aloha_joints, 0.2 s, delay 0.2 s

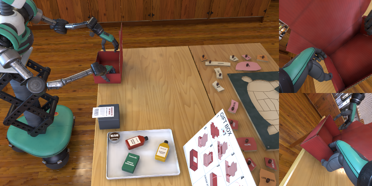R joints 48 33 -39 77 83 -64 -75, 591 -130 832, 31 11 -95, 6 99 13, 19, tips 16 34 122, 21 68 125, 4 67 125, -13 66 121, -28 64 109. L joints 49 25 -38 95 26 -81 29, 594 117 895, 1 0 -100, -99 14 -1, 59, tips 15 -10 124, 21 -84 125, 4 -84 125, -12 -84 122, -27 -86 109. Torso joints 247. Base. Camera 715 -1466 1892, 4 75 -66, 100 -6 -1
[0.849, 0.435, -0.657, 1.663, 0.461, -1.415, 0.512, 0.62, 0.015, -0.010, 0.124, 0.021, -0.084, 0.125, 0.004, -0.084, 0.125, -0.012, -0.084, 0.122, -0.027, -0.086, 0.109, 0.845, 0.573, -0.676, 1.341, 1.444, -1.111, -1.308, 0.19, 0.016, 0.034, 0.122, 0.021, 0.068, 0.125, 0.004, 0.067, 0.125, -0.013, 0.066, 0.121, -0.028, 0.064, 0.109, 0.247, 0.000, 0.000, 0.000]

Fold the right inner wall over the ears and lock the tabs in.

[0.840, 0.433, -0.663, 1.640, 0.460, -1.399, 0.507, 0.75, 0.015, -0.002, 0.124, 0.021, -0.085, 0.125, 0.003, -0.093, 0.127, -0.013, -0.084, 0.122, -0.027, -0.086, 0.109, 0.804, 0.563, -0.625, 1.294, 1.525, -1.092, -1.389, 0.03, 0.020, 0.058, 0.112, 0.020, 0.049, 0.119, 0.004, 0.056, 0.121, -0.012, 0.062, 0.120, -0.028, 0.064, 0.109, 0.246, 0.000, 0.000, 0.000]
